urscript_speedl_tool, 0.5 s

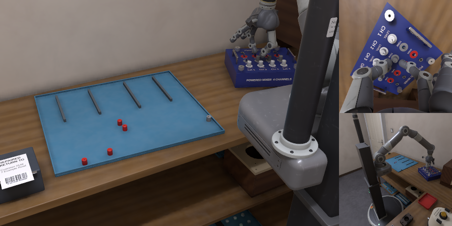R 355 635 1427, -3 100 3, -59 -5 80, 17, tips 0 -21 176, 30 118 162, 0 19 178, -30 119 162. Base. Camera 1549, 0 55 84, 100 0 0

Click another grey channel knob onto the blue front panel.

speedl(in_tool([0.000, 0.000, -0.001, 0.00, 0.00, 0.00]), a=5)
rq_move(252)
set_thumb([0.000, 0.012, 0.000])
set_index([0.000, 0.003, -0.002])
set_middle([0.000, -0.013, 0.000])
set_ring([0.000, 0.003, -0.003])
set_base([0.000, 0.000, 0.000])
